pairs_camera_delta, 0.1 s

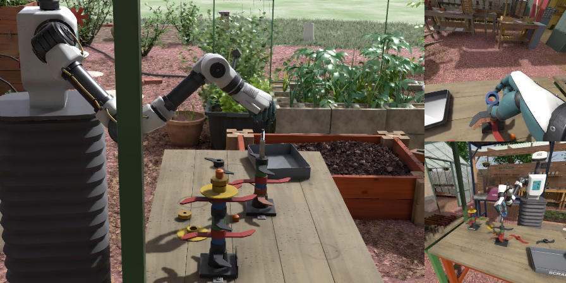R 150 -64 1846, 21 68 70, 90 15 -42, 15, tips 15 25 124, 15 66 125, 7 45 62, -11 43 56, -22 42 51. Base. Camera 788, 1 -95 -31

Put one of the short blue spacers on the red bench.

position x=+5 y=-9 z=+46 rotation rx=+0.2 ry=-8.1 rz=-2.6 grip=-15 thumb thumb_x=+1 thumb_y=+18 thumb_z=-5 index index_x=+3 index_y=-18 index_z=-5 middle middle_x=+0 middle_y=+0 middle_z=+0 ring ring_x=+0 ring_y=+0 ring_z=+0 little little_x=+0 little_y=+0 little_z=+0 | base forward=+0 left=+0 turn_left=+0.0
